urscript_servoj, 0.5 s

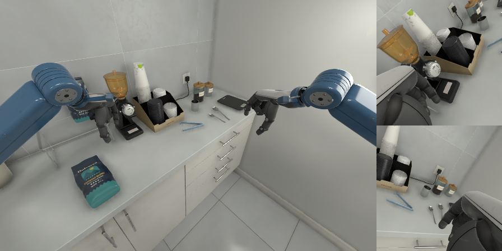R joints 58 63 -41 125 63 -71 42, 690 -251 217, 16 19 -97, 94 26 21, 62, tips 21 8 177, 22 120 178, 9 62 106, -14 57 94, -30 56 85. L joints 47 59 -25 130 55 -103 52, 626 349 198, 1 0 -100, -99 -12 -1, 62, tips 22 -8 177, 22 -120 178, 9 -62 106, -14 -57 94, -30 -55 85. Torso joints 369. Camera 143 5 587, 80 4 -60, 5 -100 0
servoj([1.0100, 1.0910, -0.7237, 2.1793, 1.1074, -1.2361, 0.7265]) # right
rq_move(139) # right
set_thumb([0.021, 0.008, 0.177]) # right
set_index([0.022, 0.120, 0.178]) # right
set_middle([0.009, 0.062, 0.106]) # right
set_ring([-0.014, 0.057, 0.094]) # right
set_little([-0.030, 0.056, 0.085]) # right
servoj([0.8287, 1.0354, -0.4423, 2.2754, 0.9653, -1.7927, 0.9068]) # left
rq_move(139) # left
set_thumb([0.022, -0.008, 0.177]) # left
set_index([0.022, -0.120, 0.178]) # left
set_middle([0.009, -0.062, 0.106]) # left
set_ring([-0.014, -0.057, 0.094]) # left
set_little([-0.030, -0.055, 0.085]) # left
set_torso([0.369])

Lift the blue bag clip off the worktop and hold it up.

servoj([0.8359, 1.1516, -0.6517, 2.0500, 1.3791, -0.7658, 0.2961]) # right
rq_move(193) # right
set_thumb([0.021, 0.028, 0.177]) # right
set_index([0.021, 0.100, 0.178]) # right
servoj([1.1899, 0.8742, -0.9139, 2.2160, 0.9033, -1.8582, 1.2420]) # left
rq_move(193) # left
set_thumb([0.022, -0.028, 0.163]) # left
set_index([0.023, -0.100, 0.156]) # left
